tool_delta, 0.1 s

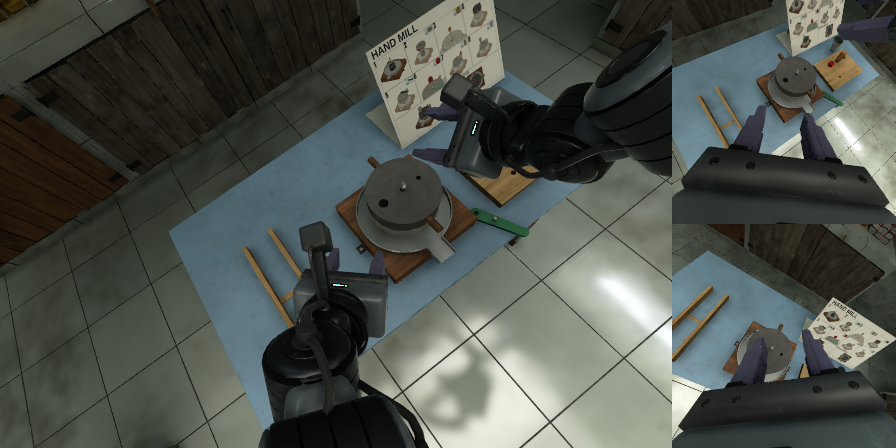R 69 405 317, -50 63 59, 37 -46 81, 50. L -48 425 134, 9 73 67, 99 1 -13, 50. Base. Camera 867, -16 90 41, 98 18 0

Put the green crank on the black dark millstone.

R482495510504502507536 L500500500 B500500500
